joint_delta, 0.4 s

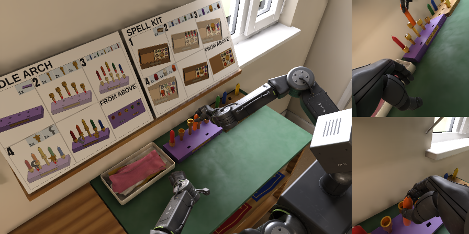R joints 114 19 -121 100 52 -69 161, 625 -43 177, 52 40 -76, 61 -79 0, 14, tips 12 27 104, 19 53 105, 5 54 105, -8 35 47, -18 35 42. L joints 103 68 -123 130 36 -38 62, 467 187 69, 15 -8 -99, -88 45 -17, 38, tips 13 -14 105, 18 -64 105, 3 -64 105, -10 -65 102, -23 -67 92. Torso joints 653. Base. Camera 19 597 1091, 53 -45 -72, -65 -76 0

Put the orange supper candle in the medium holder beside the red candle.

R474432513399511534445486t501512496i499494498m500494497r500500500l500500500 L500500500500500500500501t500500500i500500500m500500500r500501500l500500500 B500500500
